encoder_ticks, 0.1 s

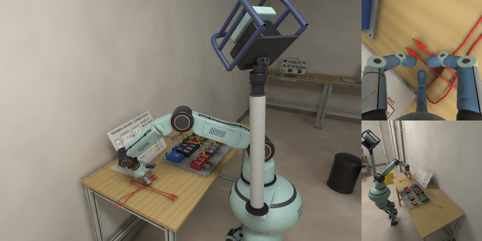R joints -29 58 68 -33 73 -39, 519 170 858, -5 -57 -82, 6 82 -58, 22, tips 0 -19 132, 16 9 133, -16 9 133. Torso joints 290. Base. Camera -208 976 1661, 49 -78 -39, -85 -53 0
1714,2709,2821,1671,2882,1605,22,0,-19,132,16,9,133,-16,9,133,290,0,0,2048

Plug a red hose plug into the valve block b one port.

1719,2697,2849,1667,2861,1613,22,0,-19,132,17,9,132,-17,9,132,290,0,0,2048
